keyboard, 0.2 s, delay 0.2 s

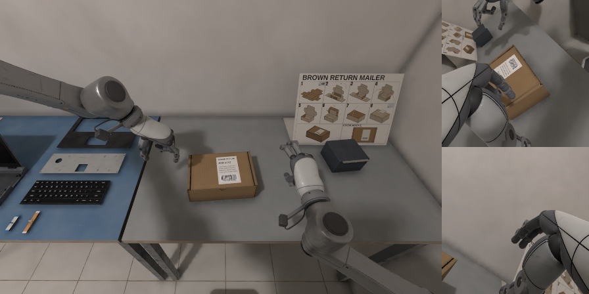R 202 491 393, -6 62 78, -4 -79 62, 73, tips 11 7 134, 26 95 135, 7 96 135, -11 43 71. L -186 480 398, -13 99 0, -99 -13 -7, 48, tips 11 -7 134, 16 -95 135, 7 -47 80, -11 -43 71. Base. Head 0 47. Camera 658, 0 73 68, 100 0 0

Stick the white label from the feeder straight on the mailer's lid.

R> d1
